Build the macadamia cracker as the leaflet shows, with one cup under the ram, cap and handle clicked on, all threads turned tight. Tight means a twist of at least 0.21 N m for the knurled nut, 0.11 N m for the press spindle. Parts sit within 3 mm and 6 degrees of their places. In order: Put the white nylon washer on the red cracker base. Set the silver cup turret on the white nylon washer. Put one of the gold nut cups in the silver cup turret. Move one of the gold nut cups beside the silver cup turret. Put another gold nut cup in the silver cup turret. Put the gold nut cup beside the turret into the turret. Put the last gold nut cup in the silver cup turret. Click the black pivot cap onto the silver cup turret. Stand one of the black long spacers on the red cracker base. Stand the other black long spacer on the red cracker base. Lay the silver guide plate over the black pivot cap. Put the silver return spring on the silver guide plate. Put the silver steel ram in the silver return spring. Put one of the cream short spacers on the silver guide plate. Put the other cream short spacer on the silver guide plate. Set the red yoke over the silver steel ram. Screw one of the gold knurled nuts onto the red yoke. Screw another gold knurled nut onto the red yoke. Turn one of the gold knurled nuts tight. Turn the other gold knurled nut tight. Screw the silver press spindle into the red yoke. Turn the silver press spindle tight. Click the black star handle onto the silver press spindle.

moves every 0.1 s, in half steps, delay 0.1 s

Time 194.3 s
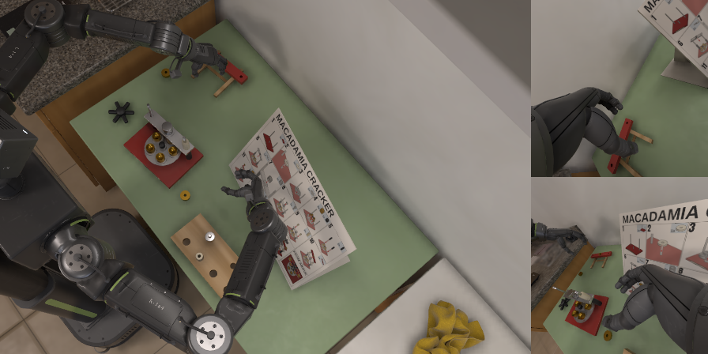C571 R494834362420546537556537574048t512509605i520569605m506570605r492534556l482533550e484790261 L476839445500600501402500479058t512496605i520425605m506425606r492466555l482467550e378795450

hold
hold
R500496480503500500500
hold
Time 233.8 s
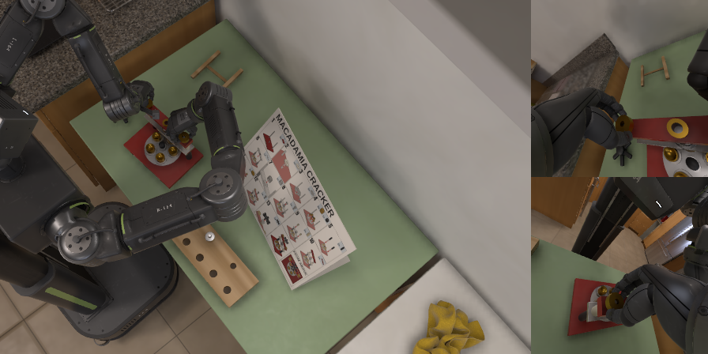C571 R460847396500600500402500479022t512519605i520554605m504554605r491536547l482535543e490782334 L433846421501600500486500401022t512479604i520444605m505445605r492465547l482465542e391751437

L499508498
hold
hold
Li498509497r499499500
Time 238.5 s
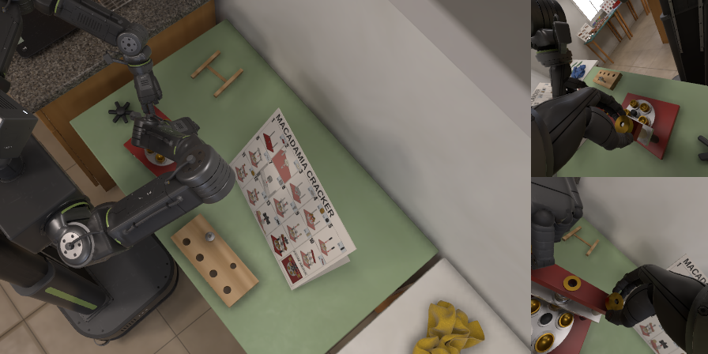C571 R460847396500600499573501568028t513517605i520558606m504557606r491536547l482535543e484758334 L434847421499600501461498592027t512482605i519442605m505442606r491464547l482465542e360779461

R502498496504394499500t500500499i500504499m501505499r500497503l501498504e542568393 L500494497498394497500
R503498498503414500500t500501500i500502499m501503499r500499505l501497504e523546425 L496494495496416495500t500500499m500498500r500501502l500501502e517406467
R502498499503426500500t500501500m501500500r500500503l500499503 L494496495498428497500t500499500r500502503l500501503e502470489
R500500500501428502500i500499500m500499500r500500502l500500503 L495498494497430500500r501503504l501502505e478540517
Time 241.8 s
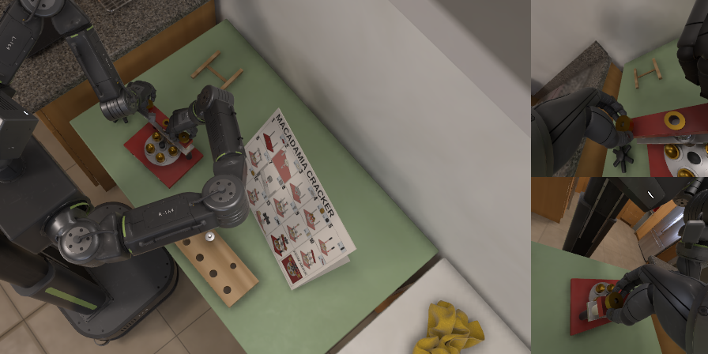C571 R460847396500600500400500497025t512520605i520558606m505557606r492534555l482533550e492783329 L434847421500600500469500405024t513480605i520443606m505443606r492466556l482467550e389753440

R499498498500642500500t502514497i499493499m500495498r500500497l500500498 L496498498500642500500t499484495i499507498m500506497e357568606
R497498500501630502500t502515496i499492498m500492497 L496498501500632497500t499486496l501500498e355584597
R497496502504612502500r500500498l501500498 L497498502499614496500i499508498m500509497r500500498l501499498e373578571
R497498502504598502500r500500498l501500498 L497498502500598497500r500500498e398560547
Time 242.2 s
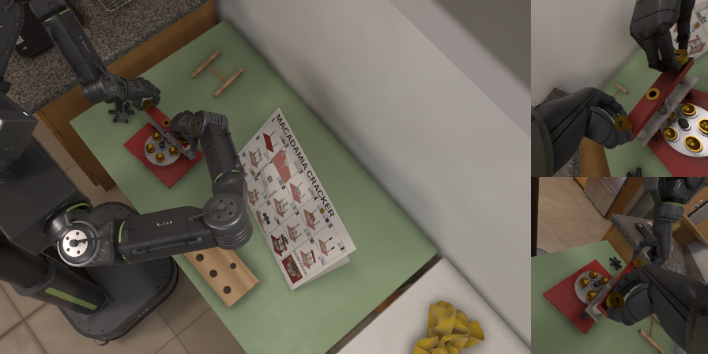C571 R460847396502600499425502566022t513522604i520557606m505558605r492534553l482533548e493773317 L434847420498600500413498451021t514477604i520444605m505443605r492466553l482467548e370760453

R499496498503580500500r500500498e444374548 L497498502500582497500r500500498l500500498e426542529
R498496497500562503500r500500498l500500498e463424531 L497498502499564498500e452526516
R495496496500548503500t500515496r500500498l500500498 L497498502499550498500r500500498l500500498e469514509
R498498497501542502500t500513497r500500498e523540470 L500498500499542498500
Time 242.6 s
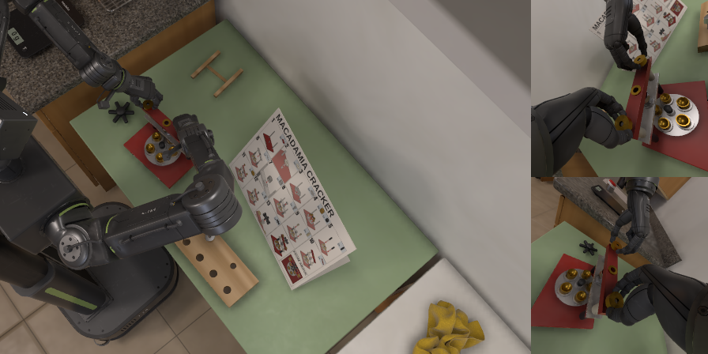C571 R460847396501600499464501593022t514522604i520556605m506557605r492534551l483533546e486754321 L433847420499600501400499499021t514477604i520444605m505443605r492466551l482467545e357768459

R499496498502540499500t501510498i499496499m499495498r500501498l500500498 L500498500499540498500e493494498
R500496500502540499500t503510498l500501498 L497498500499538498500t497487496m500507498r500499498l500499499
R500496500502540499500t503512497i499494498m500493497r500501499 L497498500500538500500
R500498500500542500500t502509498i499495499m500494498r500501499 L497498500500540500500
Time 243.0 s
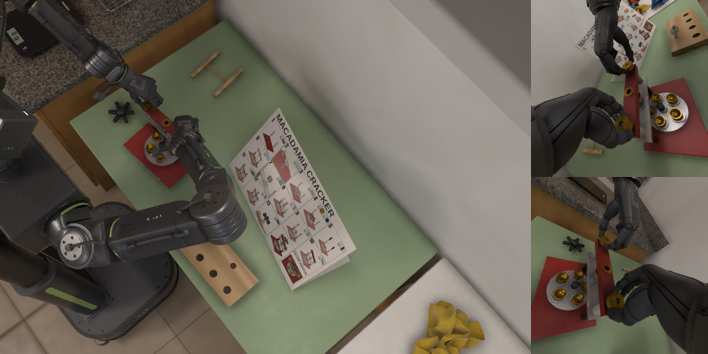C571 R460847396500600499486501599023t512522604i520556605m505558605r492534548l482534544e489761317 L433847420500600500402500522021t515477604i520444605m505443605r492466549l482466544e354767460

R499498498500550500500i499496499m500495498l500501499 L498498501500548500500e517476489
R499498498500560500500 L501498502500558500500e499526508
R499496498502570499500t500509498i499495499r499501499e504524525 L501498502502568499500e485578524
R498498501502576499500 L500498500500578500500i499507498m500508497r499499499l500499499e485606529
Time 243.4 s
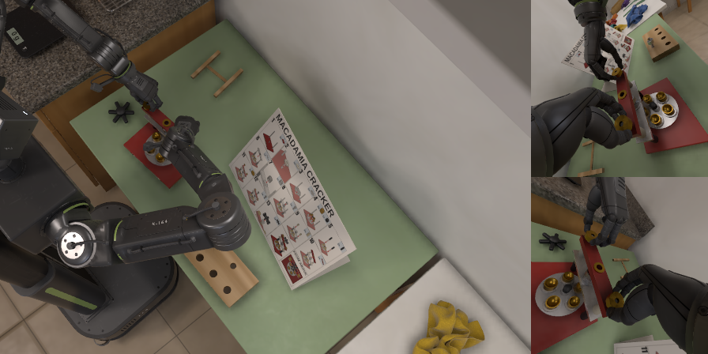C571 R460847396500600499513501599023t513522604i520557605m505558605r492535547l482535543e492768316 L433847420499600500411499546021t513477604i520444605m505443605r492465548l482465543e356764458

R498498501500598500500t500511497i499493498m500493497 L498498501498598501500
R497498500500620500500t501513496i499493498m500492497e473484606 L498498501498622501500
R499498498500638500500t502514496i499493498e439446642 L500498500497640500500
R499498498499638498500e413418649 L499498498494640499500e593538484
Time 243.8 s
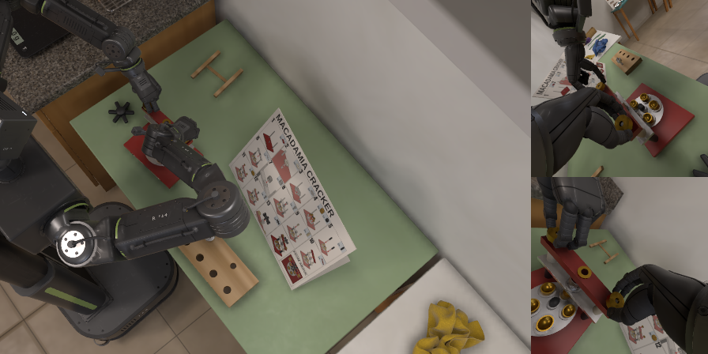C571 R460847396499600500560501580022t512522604i520557605m505558605r491536547l482535542e491770325 L433847421499600502445498583021t514477604i520444605m505443605r491465547l482464543e356779462

R499496498499602496500e424432611 L499496498494604499500
R499496498499558496500
hold
hold
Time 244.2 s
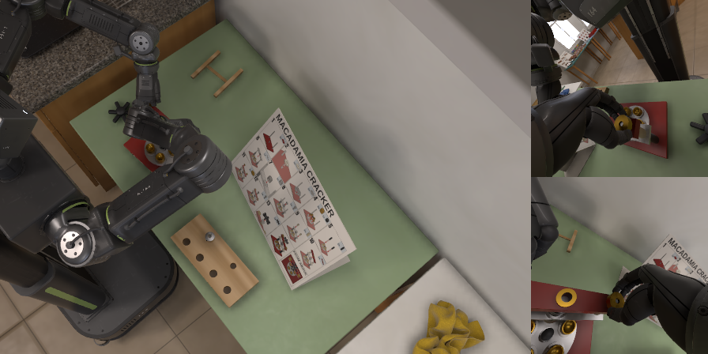C571 R460847396500600500595500530022t512522604i520556605m505557605r491536547l482535542e480760344 L433847421500600499505501600021t513477604i520444605m505443605r491465547l482464542e368784460

Rt502509498i499496499m499494498 Lt497489498i499506499m500507498r500499500
Lt497491498i499505499
Lt497491498m500506498
L500498497t498489497m500507498
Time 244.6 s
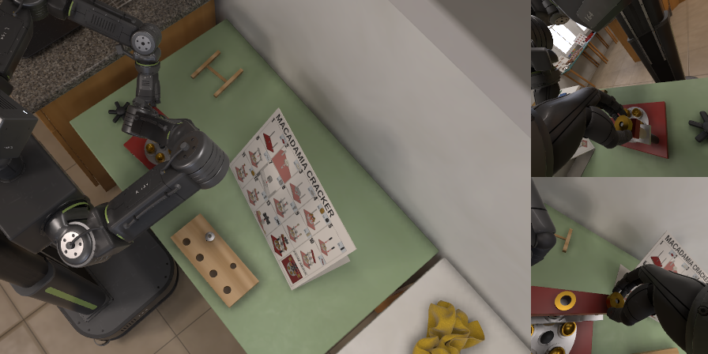C571 R460847396500600500596500527023t512522604i520557605m505558605r491536547l482535542e479759345 L433847421500600499507501600022t513478604i520444605m505443605r491464547l482464542e369784460

R500496497 Lt498488496i499506498m500508497
Lt498486496i499507498
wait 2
R500496497500484500500t501505499i500498499m500497499e489476496 L500498497500484500500t499493498i500503499m500504498
R500496497500464500500t500501500i500501500m500501500e492468483 L500498497502462499500t501500500i499500500m500501500
R499496496500424500500t500499500 L500498497502424499500t500501500i500499500m500499500
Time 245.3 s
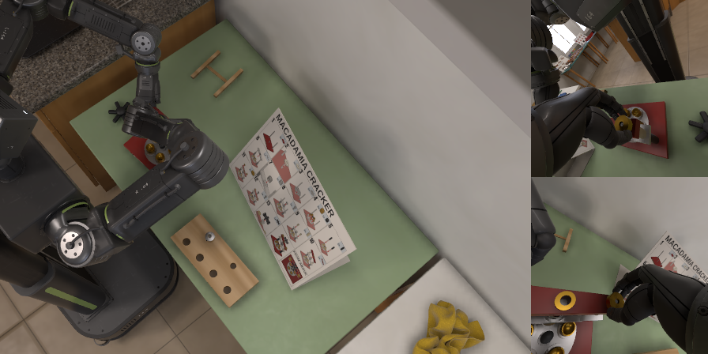C571 R460847396500600500596500529023t513521604i520556605m505557605r491536547l482535542e479758345 L433847421500600500506500600022t513478604i520444605m505443605r491464547l482464542e368784460

R499498496500390500500t500499500i500502500m500502500e553516404 L499498498502390499500t500501500i500498500m500498500e427472513
R499498496500370500500t499498500i500503500m500502500e581556365 L500500500500370500500t500502500i500498500m500498500
R501500494501364502500t499498500i500503500m500503500e583586351 L502498499500364500500t500503500i500498500m500498500
R504498495503376500500m500503500e561582368 L502498496499376498500t500503500i499498500m500498500
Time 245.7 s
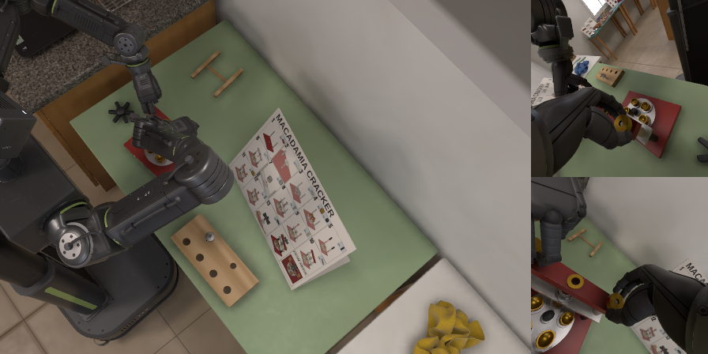C571 R460847396500600499569501572028t513519605i520559605m504560605r491536547l482535542e484758333 L433848421500600502456498590027t513480604i521441605m505439606r491464547l482464542e358780462

R505498496503392500500t500498500m500501500r500499501l500500501e540564397 L499496496498394497500m500499500e495406476
R502498496503406500500i500501500l501498502e521544429 L494496492496410498500r500500501l500500501e496456488
R499498498503414500500r500499505l500499503 L492496493496418498500r500501504l500501503e480522507
R497498500503416500500m501500500r500499504l500499505 L496498495499418498500r500501503l501502504e476568521
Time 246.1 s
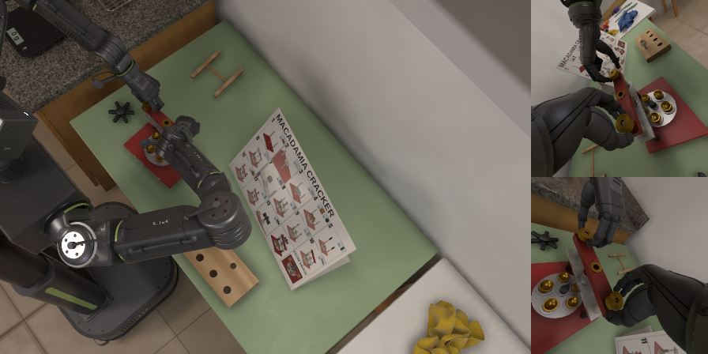C571 R460847396500600498512502599032t513517605i520561605m504562605r491535548l482534543e492769315 L434848421499600501411498545031t513482604i520439605m505438606r491464547l481464543e355766459

R500498503503420500500e490468507 L501498502500416497500r500502505l500501503
R501496504503422500500r500500502l501499503e503510500 L502496503502416496500r500500503l501501504
R502498503503414500500l501499502e520574487 L501496502500408497500r500500503
R502498499501394502500r500500502l501500501 L502498499500392497500r500500502l501501502e566518495
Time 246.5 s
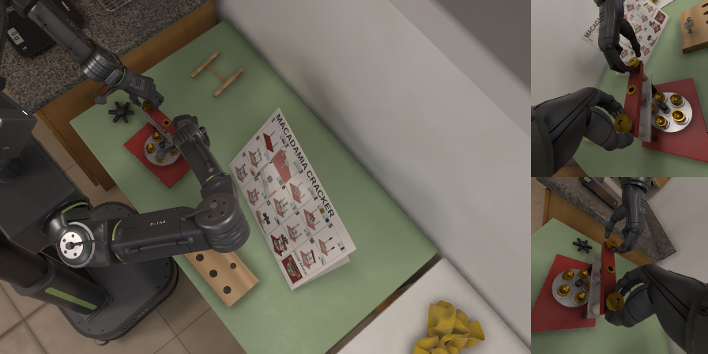C571 R460847396501600499467502594032t513517605i520562605m505562605r491534552l482533548e491766314 L433847421499600500400499501031t513482604i520439605m505438606r491466552l482466547e353776462

R501498494501376502500l500500501 L502498496502376499500i500499500e605486480
R499498496501360504500r500500502 L502498496502364499500r500500501l500500501e644444451
R496498498501354504500e494558588 L500498497503356500500r500500501l500500501e665394417
R494498499501350504500e482530609 L498498501503352500500e666372381
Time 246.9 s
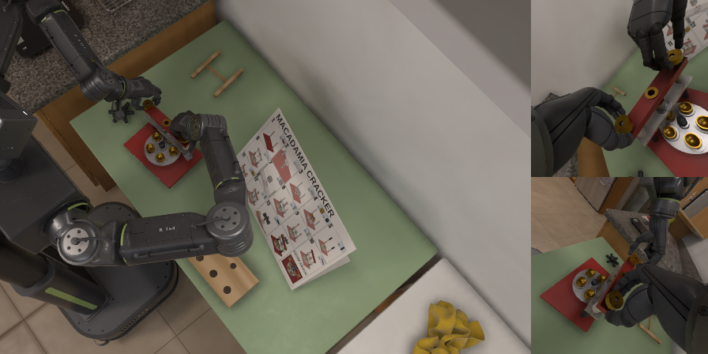C571 R461847396502600499418502557033t513517605i520562605m505562605r491534554l482533550e494781316 L434847420500600498419499441032t513482604i520438605m505438606r491466554l482467549e367776459

R494496499501366504500e475500609 L497496502506366501500r500501501e636388379
R494496499501410502500 L497494502506408501500
R494496499500454500500 L496494501
hold
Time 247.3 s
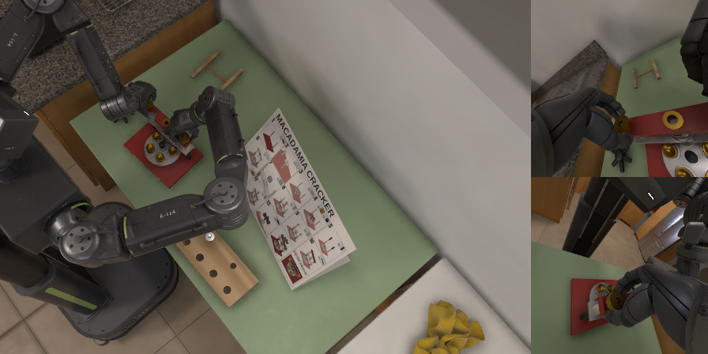C571 R460847396499600501401499486033t513517605i520562605m505562605r491534555l482533550e491784331 L434847420501600499479500402032t513482604i520438605m505438606r491466556l482467550e389759443

hold
hold
hold
R499500498
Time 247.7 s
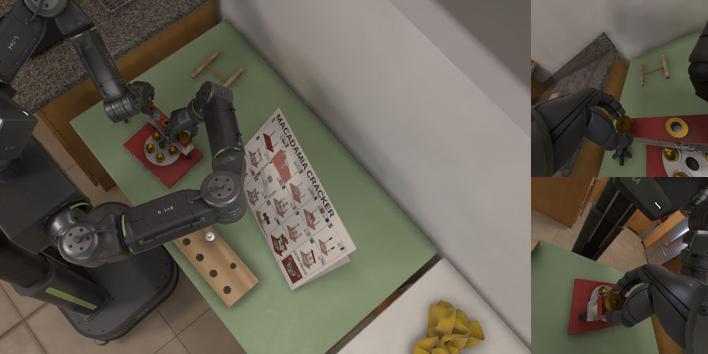C571 R460847396500600500402500479033t513517605i520562605m505562605r491534555l482533550e491784333 L434847421500600500487500401032t513482604i520438605m505438606r491466556l482467550e390758441

hold
R497502500
hold
hold
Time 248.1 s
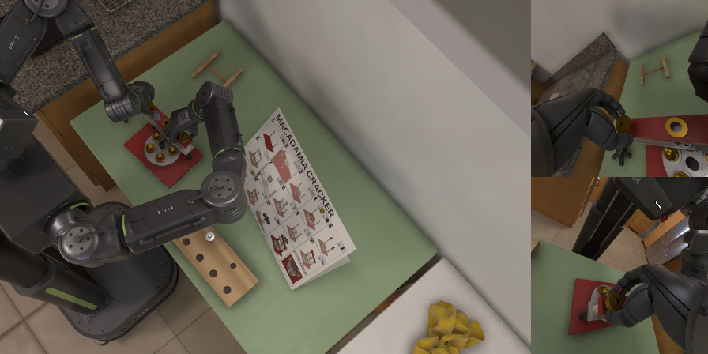C571 R460847396500600500402500479033t513517605i520562605m505562605r491534555l482533550e491784333 L434847421500600500487500401032t513482604i520438605m505438606r491466556l482467550e390757441

hold
R499500498500502500500t500503500i500499500m500498500 L499500498500502500500t500499500i500502500m500503500e504490492
R497500500500508500500t500506500i500495500m500495500 L497500500500508500500t500496500i500505500m500506500e503482488
R499498498500518500500 L496498498500518500500i500505500e498472484
R499498498500536500500t500505500i500495500m500495500 L496498498500536500500t500496500i500505500m500506499
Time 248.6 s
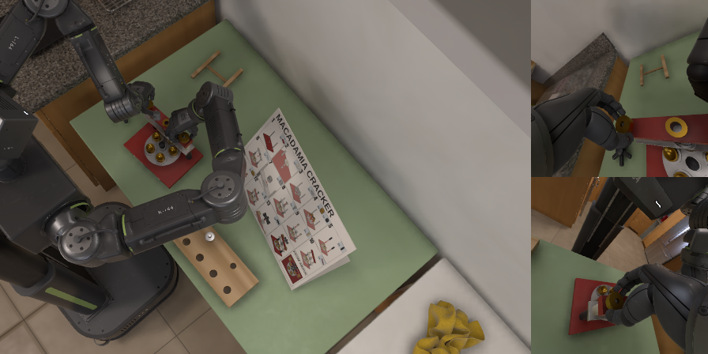C571 R460847396500600500402500480028t513519605i520560605m505560605r491534555l482533550e491784333 L434847421500600500485500401028t513481604i520440605m505441606r491466556l482467550e391756440

R499498498499572498500t500502500i500499500m500499500e513486448 L497498500500572500500t500501500i500501500m500502499
R499500498499608498500t501507498i499497499m500497498 L499500498500606500500t500495499i500504499m500504498r500500499l500500499e429498549
R499500498500634500500t502513496i499495498m499494497r500500498l501500498 L498500497500634500500t500489497i499506498m500506498r500500497l500500498e389532585
R499498498503642500500t502516495i499493498m499492497 L496498495500642500500t500484496i499508498m500507498l501500498e359568605
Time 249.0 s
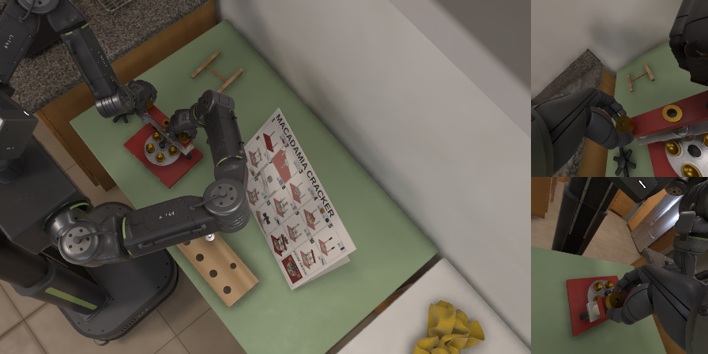C571 R460847396501600499401501513024t512521605i520558605m506558605r491534555l482533550e493782326 L434847421500600500454500411025t513480605i520443606m505443605r491467556l482467550e386753442

R498498501503634500500t502514496i499492498r500500498 L496498498499634498500t500486496r500500497l501500498e353584597
R497496502503620500500r500500498l501500498 L496498501500620497500m500508497l501500498e367580573
R496496501504606502500r500500498e442350539 L497498502500606497500t500488497m500509497r500500498e395562547
R496496498502582503500r500500498l501500498e444376548 L497498502500584497500r500500498l500500498e428542527
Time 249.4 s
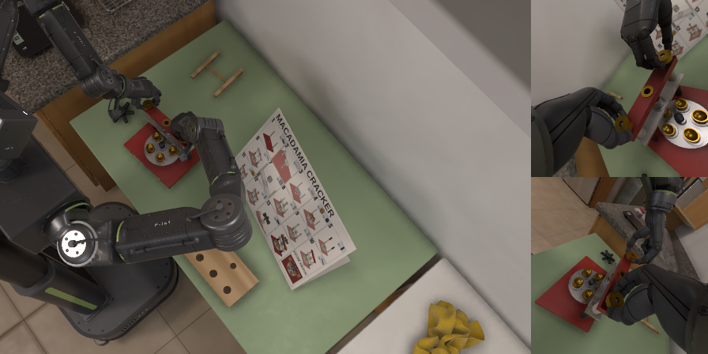C571 R460848396502600499437502578023t514522604i521557605m505557605r491534553l482533548e492769316 L434847420499600500406499467022t513477604i520443605m505443606r492467552l483467547e365763456

R494496495501560504500t500515496m500496499r500500498l500500498e471442522 L498498501499562498500r500500498e455524514
R494496495500544503500e508510484 L497498500499546498500
R496498498500540500500t503515496r500500498l500500498e527548469 L499498498497540500500r500499498l500499498e486500501
R499496498502540499500 L499498498499538498500
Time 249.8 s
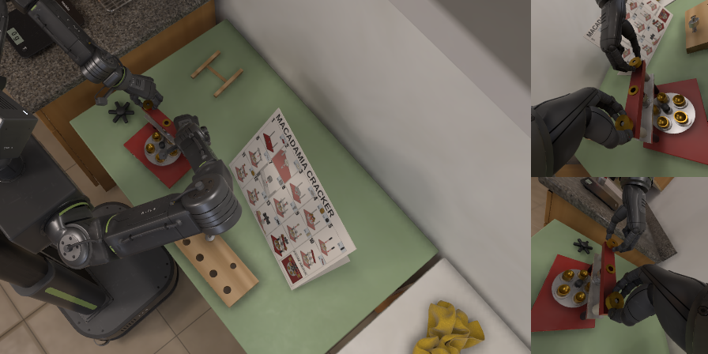C571 R460848396500600499472501596022t510522604i520557605m505556605r492534550l482533545e486756320 L434847421500600501400500508022t514478604i520443605m505443605r492467550l482467545e355768460

R497496500502540499500t507514496r500501498l500501499e521546481 L497498500499538498500
R497498500502540499500 L496498498500538500500t498492498i500504499m500505498r500499499l500499499
R497498500502544499500 L497500500500544500500t498491498r500499499e527458482
R497498500500554500500 L497498500500552500500m500506498e514492495
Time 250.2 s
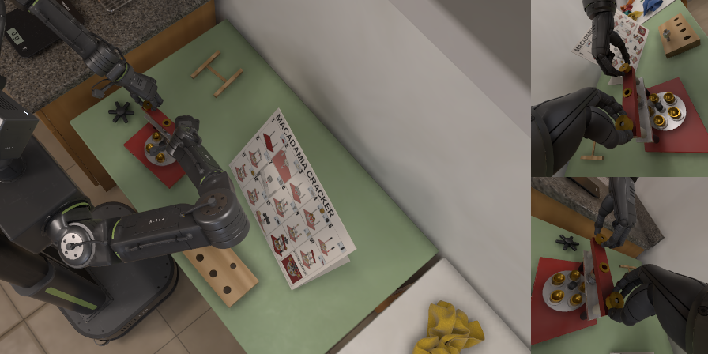C571 R460847396500600500494500600022t510523604i520557605m505556605r492535548l482534544e490764316 L434847420500600500404500529022t514478604i520444605m505443605r492466548l482466544e355766459

R497496500500566500500 L498498501500562500500t499492498i499504499r500499499e494548515
R496496501499572498500 L499498498500570500500e482594529
R497498502499586498500 L497500500500586500500t498489497i499505499
R497498502499608498500e487506585 L496500501497608500500t498487496i499506498m500507497
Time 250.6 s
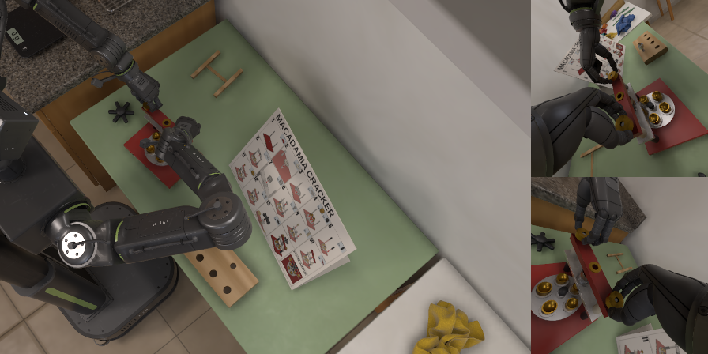C571 R460847396499600500527500596022t511523604i520558605m505557605r492535548l482534544e492769317 L434847420499600501418499557022t514479604i520444605m505444605r492464547l482465543e355769460

R496498501499628498500e462472622 L496498501497630500500t498486496
R496498501499642498500e427434651 L497498500497644500500
R497498502499628496500e417424639 L497498500497630500500t498488497e591532484
R498496501499586496500 L499498498497586500500
